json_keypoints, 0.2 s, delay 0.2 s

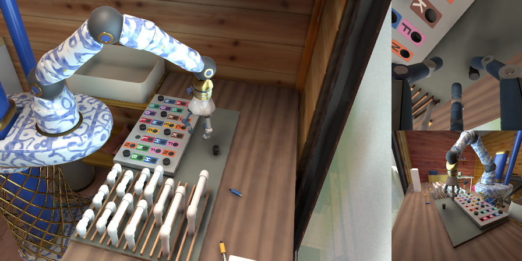R 557 -2 106, -4 -4 -100, 100 -3 -3, 48, tips 0 -32 146, 28 16 147, -28 16 146. Base. Camera 540 -947 920, 0 76 -65, 100 0 1
{"arm": {"points": [561.3, 3.2, 225.7, 522.8, -0.7, 107.1, 591.1, -2.9, 104.7], "thumb": [0.0, -32.3, 146.4], "index": [27.8, 16.4, 146.9], "middle": [-27.8, 15.8, 146.3]}, "base": [0.0, 0.0, 0.000]}

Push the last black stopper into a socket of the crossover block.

{"arm": {"points": [618.5, -18.0, 202.6, 578.4, -23.2, 84.6, 646.5, -29.4, 81.6], "thumb": [0.0, -32.4, 146.2], "index": [28.0, 16.4, 146.9], "middle": [-27.0, 16.2, 146.9]}, "base": [-0.1, -0.1, 0.000]}
